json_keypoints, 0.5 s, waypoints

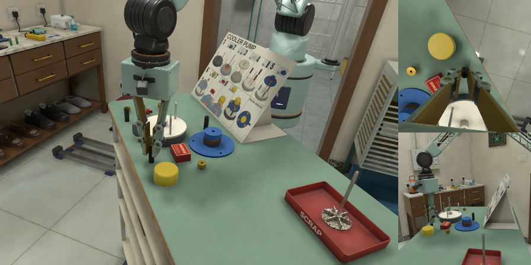R 914 -258 53, 0 0 -100, 10 -99 0, 15. Camera 1507 66 499, -82 -26 -50, -35 93 8
{"arm": {"points": [914.3, -257.7, 172.7, 912.6, -240.6, 52.7, 916.1, -275.3, 52.8]}}

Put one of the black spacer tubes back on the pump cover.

{"arm": {"points": [904.3, -257.2, 200.9, 903.5, -247.5, 80.9, 905.5, -267.4, 80.9]}}
